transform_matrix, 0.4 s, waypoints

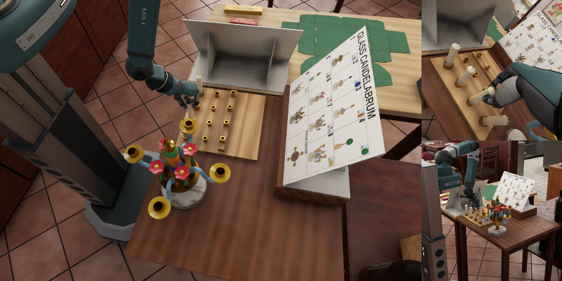R 403 139 122, 0 0 -100, 94 34 0, 5, tips 16 33 124, 16 64 125, 6 43 69. Base. Camera 624 -380 799, -15 50 -86, 98 21 -5
matrix: -0.336 0.942 -0.002 0.403 0.942 0.336 0.001 0.139 0.001 -0.001 -1.000 0.122; gripper: 0.005; thumb: 0.016 0.033 0.124; index: 0.016 0.064 0.125; middle: 0.006 0.043 0.069
base: 0.000 0.000 0.000

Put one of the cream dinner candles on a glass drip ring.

matrix: -0.336 0.942 -0.002 0.402 0.942 0.336 0.000 0.139 0.001 -0.001 -1.000 0.151; gripper: 0.000; thumb: 0.016 0.042 0.122; index: 0.017 0.055 0.123; middle: 0.006 0.043 0.065
